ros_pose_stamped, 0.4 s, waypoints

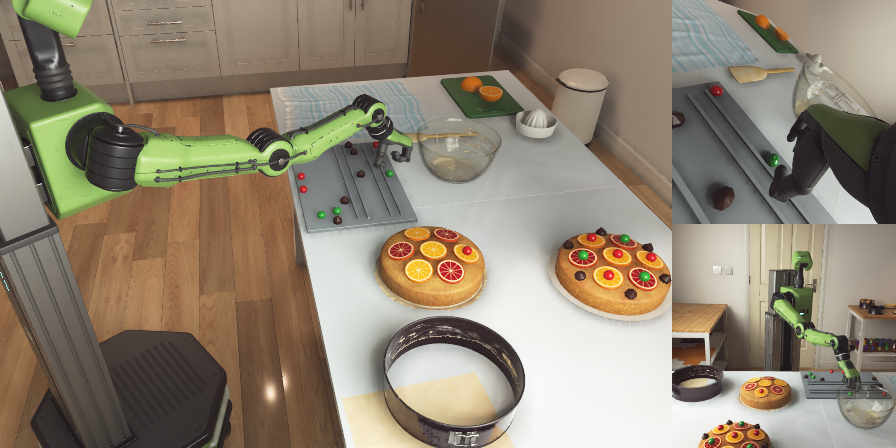R 776 -227 42, -4 3 -100, 98 -18 -4, 25, tips 16 19 106, 16 75 107, 6 43 74, -10 40 66. Base. Camera -259 -1182 907, 52 60 -61, 75 -66 0
pose: {position: {x: 0.7762, y: -0.2271, z: 0.0423}, orientation: {x: -0.767, y: -0.641, z: 0.005, w: 0.023}}
gripper: {position: 0.0255}
thumb: {thumb_x: 0.0162, thumb_y: 0.0187, thumb_z: 0.1063}
index: {index_x: 0.0163, index_y: 0.0751, index_z: 0.1075}
middle: {middle_x: 0.0062, middle_y: 0.0433, middle_z: 0.0741}
ring: {ring_x: -0.0097, ring_y: 0.0405, ring_z: 0.0657}
base: {forward: 0.0000, left: 0.0000, turn_left: 0.000}

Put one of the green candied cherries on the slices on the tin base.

pose: {position: {x: 0.7778, y: -0.2261, z: 0.0403}, orientation: {x: -0.766, y: -0.642, z: 0.006, w: 0.024}}
gripper: {position: 0.0259}
thumb: {thumb_x: 0.0161, thumb_y: 0.0188, thumb_z: 0.1062}
index: {index_x: 0.0161, index_y: 0.0751, index_z: 0.1074}
middle: {middle_x: 0.0062, middle_y: 0.0433, middle_z: 0.0735}
ring: {ring_x: -0.0097, ring_y: 0.0405, ring_z: 0.0658}
